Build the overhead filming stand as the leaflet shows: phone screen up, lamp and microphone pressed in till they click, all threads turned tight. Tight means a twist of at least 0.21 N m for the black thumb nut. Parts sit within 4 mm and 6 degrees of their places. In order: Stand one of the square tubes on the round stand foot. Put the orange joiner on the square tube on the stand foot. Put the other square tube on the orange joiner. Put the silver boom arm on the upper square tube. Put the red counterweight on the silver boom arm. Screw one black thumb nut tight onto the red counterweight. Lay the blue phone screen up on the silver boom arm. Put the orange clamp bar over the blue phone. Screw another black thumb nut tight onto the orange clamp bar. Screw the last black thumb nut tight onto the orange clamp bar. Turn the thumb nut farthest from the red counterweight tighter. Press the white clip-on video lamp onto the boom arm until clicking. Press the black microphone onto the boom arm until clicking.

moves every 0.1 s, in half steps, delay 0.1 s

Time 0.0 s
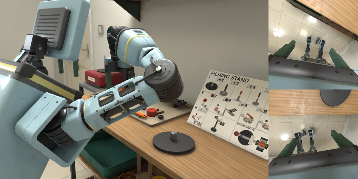C516 R488566471499600500576501435110e523540408 L424560517500600499576500435110e367533563

hold
R500498500 L500498500
R500490500e506508513 L500490500e506498501
R498478499e510510522 L498478499e508492502
R500470500e510502522 L498470499e509484501
R500462500e505490519 L500464500e505474499
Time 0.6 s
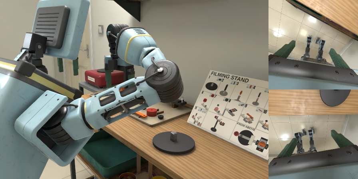C516 R487563470499600500576501435110e524541411 L424557517500600499576500435110e368532563

R498454499501500498500e501478514 L500454500e506468497
R498448499e498464508 L500446500501500498500e506464494
R500450500e495458501 L500450500e506462494
R500452500e495456497 L498454499e503462495
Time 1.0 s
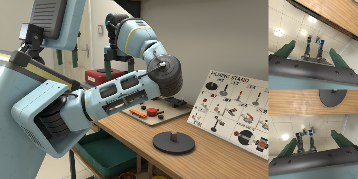C516 R487554470500600501576501434110e524536414 L424547517500600500576500435110e370526562

R500456500e495456497 L500456500e503462495
R500456500e496456495 L500456500e501460494
R500456500e494456494 L500456500e500460496
R500456500e494456494 L500456500e501460494
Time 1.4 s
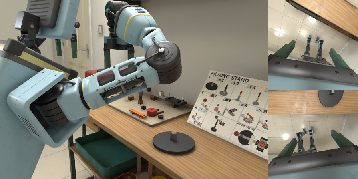C516 R487543470500600501576500435110e523526413 L424537517500600500576500435110e370517561

R500458500e495458497 L500458500e499460495
R500456500e495458497 L498456499e499460495
R500456500e494458494 L498456499e499460495
R498460499e494460494 L500460500e499462495
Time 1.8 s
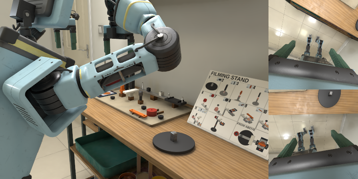C516 R487534470500600501576501435110e522517413 L423528517500600500576500435110e369509560

R498458499503500499500e495460497 L500460500503500499500e498460492
R498458499e494460494 L499458497e498458492
R500458500e493456496 L499456497e495458493
R500458500e491454495 L500458500e493458492
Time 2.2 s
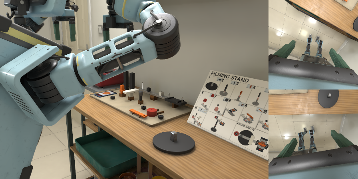C516 R487525470500600502576501435110e520508412 L423519516501600501576500435110e369500558

R500458500e491456495 L500458500e493458492
R498458499e490456494 L498458499e492458491
R498454499e488454493 L498454499e489454487
R500458500e488458493 L500460500e491460488
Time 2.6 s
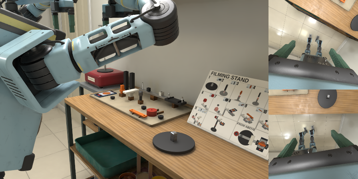C516 R487515470500600502576501435110e519498410 L423509516501600501576500435110e367491556

R500460500e485460494 L500460500e490462485
R500462500e483456490 L502462501e488460481
R502472501e482460487 L501472503499500502500e485468482
R502484504499500502500e483470490 L502484504e488478484
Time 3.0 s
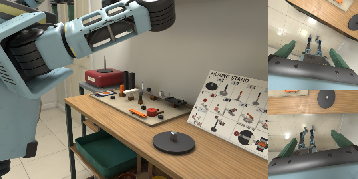C516 R487506470500600502576501435110e515489409 L423500516501600501576500435110e365482553

R504494505497500501500e489484496 L504492505499500502500e493488489
R504502505497500501500 L504502505
L502504504
R500498500
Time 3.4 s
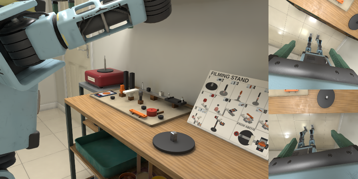C516 R488505471499600500576500435110e513485407 L424499517499600500576500435110e364479551

hold
hold
L498498499498500499500 B500500499
B500501495
